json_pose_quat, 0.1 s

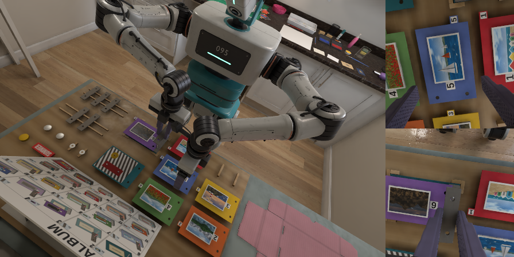R 424 -41 87, 0 -5 -100, 0 100 -5, 23. L 504 111 70, 0 0 -100, -100 0 0, 105. Camera 793 135 684, -61 -12 -78, -47 86 23
{"right": {"position": [0.424, -0.041, 0.087], "rotation": [0.001, 0.000, -1.000, 0.027], "gripper": 0.023}, "left": {"position": [0.504, 0.111, 0.070], "rotation": [0.003, -0.707, 0.707, 0.000], "gripper": 0.105}}

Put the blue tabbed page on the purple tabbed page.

{"right": {"position": [0.390, -0.042, 0.092], "rotation": [0.000, 0.000, -1.000, 0.020], "gripper": 0.000}, "left": {"position": [0.503, 0.105, 0.106], "rotation": [0.003, -0.707, 0.707, -0.001], "gripper": 0.108}}
